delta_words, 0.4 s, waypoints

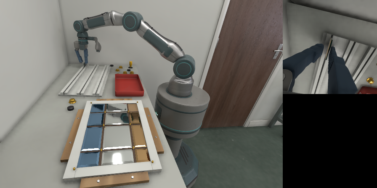R -399 350 1097, 0 100 3, 100 0 7, 20. Base. Camera 405, 4 48 88, 100 -8 0

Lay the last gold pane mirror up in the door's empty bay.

R left 2 down 20 tipaway 0 close 20 B500500500
